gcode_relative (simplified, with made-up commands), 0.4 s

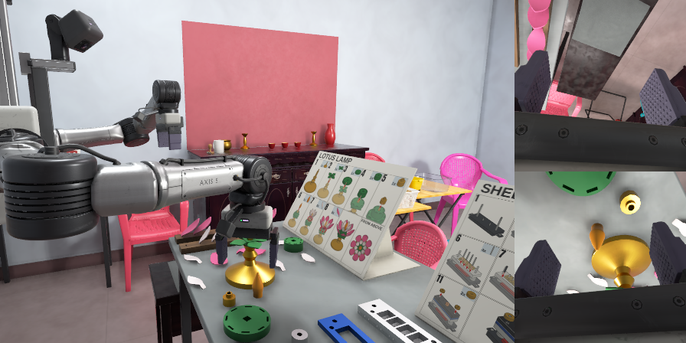R 406 -559 890, -1 0 -100, -71 71 0, 94. L 448 -18 1077, 0 0 -100, 0 100 0, 94. Base. Camera 66 -1083 1178, 56 81 -17, 82 -57 0

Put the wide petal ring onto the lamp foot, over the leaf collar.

T1 G91 G1 X-41.0 Y-57.0 Z-40.4 A0.1 B-0.4 C6.8 S93.9
